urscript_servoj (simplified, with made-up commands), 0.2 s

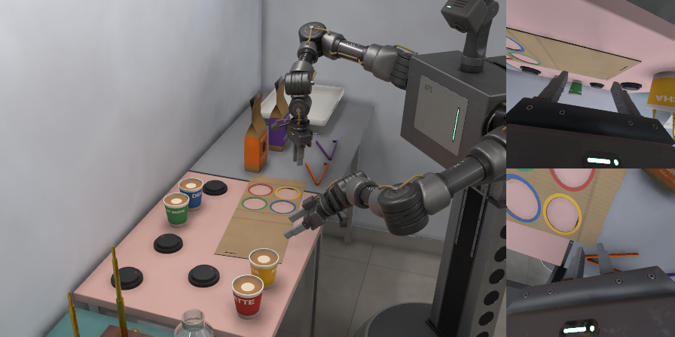R joints 105 65 -126 126 -68 -7 -31, 374 -415 97, 0 0 -100, -1 -100 0, 24. L joints 73 10 -105 101 -30 -56 118, 548 -73 71, 64 -41 -65, 54 84 0, 80. Torso joints 735. Base. Camera 1169 1278 1058, -31 -83 -47, -94 34 1
right: servoj([1.8395, 1.1343, -2.1967, 2.2030, -1.1940, -0.1255, -0.5479])
right: rq_move(200)
left: servoj([1.2750, 0.1669, -1.8341, 1.7646, -0.5215, -0.9804, 2.0577])
left: rq_move(70)
set_torso([0.735])
set_base([0.000, 0.000, 0.0000])

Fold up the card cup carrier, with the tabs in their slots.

right: servoj([1.7975, 1.2291, -2.2008, 2.1268, -1.1727, -0.1460, -0.4076])
left: servoj([1.2751, 0.1660, -1.8344, 1.7634, -0.5224, -0.9792, 2.0566])
set_base([0.000, 0.000, -0.0001])
